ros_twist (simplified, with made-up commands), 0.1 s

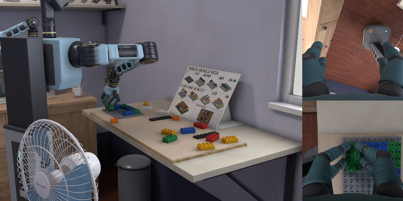R 427 -27 59, 20 41 -89, 90 -43 1, 7, tips 19 -11 131, 19 12 132, -19 22 131, -19 -19 130. L 286 421 299, 0 0 -100, 0 -100 0, 112, tips 19 66 131, 19 -66 131, -19 -66 131, -19 66 131. Base. Camera -1062 -1314 510, 81 54 -22, 55 -83 -1

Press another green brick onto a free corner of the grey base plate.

right_twist: {linear: {x: 0.003, y: -0.002, z: -0.023}, angular: {x: 0.00, y: 0.00, z: 0.00}}
right_gripper: {position: 0.000}
right_thumb: {thumb_x: 0.000, thumb_y: 0.000, thumb_z: 0.000}
right_index: {index_x: 0.000, index_y: 0.000, index_z: 0.000}
right_middle: {middle_x: 0.000, middle_y: 0.000, middle_z: 0.000}
right_ring: {ring_x: 0.000, ring_y: 0.000, ring_z: 0.000}
left_twist: {linear: {x: 0.000, y: 0.000, z: 0.000}, angular: {x: 0.00, y: 0.00, z: 0.00}}
left_gripper: {position: 0.112}
left_thumb: {thumb_x: 0.000, thumb_y: 0.000, thumb_z: 0.000}
left_index: {index_x: 0.000, index_y: 0.000, index_z: 0.000}
left_middle: {middle_x: 0.000, middle_y: 0.000, middle_z: 0.000}
left_ring: {ring_x: 0.000, ring_y: 0.000, ring_z: 0.000}
cmd_vel: {linear: {x: 0.000, y: 0.000}, angular: {z: 0.00}}
